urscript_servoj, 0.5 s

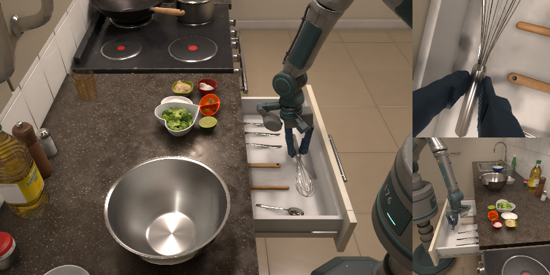R joints 38 51 114 5 28 49, 366 -251 44, -16 17 -97, 99 0 -17, 19. Torso joints 259. Camera 633 584 892, 1 -73 -69, -100 -1 -1
servoj([0.6633, 0.8907, 1.9926, 0.0787, 0.4945, 0.8488])
rq_move(200)
set_torso([0.259])

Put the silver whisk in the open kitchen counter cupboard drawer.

servoj([0.6659, 0.9429, 1.9816, 0.0777, 0.4517, 0.8451])
rq_move(254)
